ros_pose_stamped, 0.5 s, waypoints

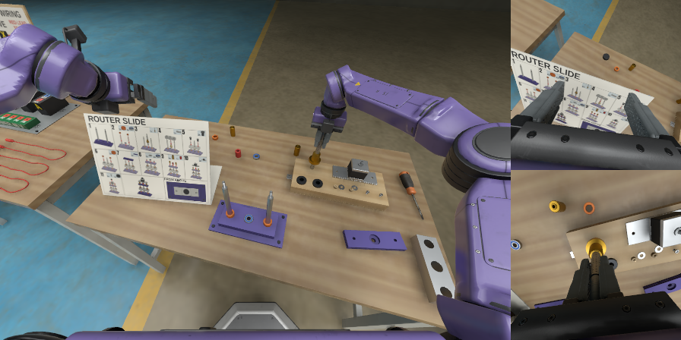R 638 -228 175, 0 0 -100, -31 -95 0, 16. L 573 311 371, 71 5 -71, 7 -100 0, 94. Base. Head 0 50. Camera 127 0 636, 64 0 -77, 0 -100 0
right_pose: {position: {x: 0.6379, y: -0.2282, z: 0.1752}, orientation: {x: -0.988, y: 0.155, z: -0.001, w: 0.000}}
right_gripper: {position: 0.0156}
left_pose: {position: {x: 0.5734, y: 0.3106, z: 0.3711}, orientation: {x: -0.923, y: -0.032, z: -0.383, w: 0.013}}
left_gripper: {position: 0.0940}
base: {forward: 0.0000, left: 0.0000, turn_left: 0.000}
head: {pan: -0.001, tilt: 0.872}

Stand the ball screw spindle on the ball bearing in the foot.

right_pose: {position: {x: 0.6080, y: -0.1982, z: 0.2152}, orientation: {x: -0.988, y: 0.155, z: -0.002, w: 0.000}}
right_gripper: {position: 0.0002}
left_pose: {position: {x: 0.5726, y: 0.3097, z: 0.3710}, orientation: {x: -0.923, y: -0.032, z: -0.383, w: 0.013}}
base: {forward: 0.0000, left: 0.0000, turn_left: -0.001}
head: {pan: -0.005, tilt: 0.872}
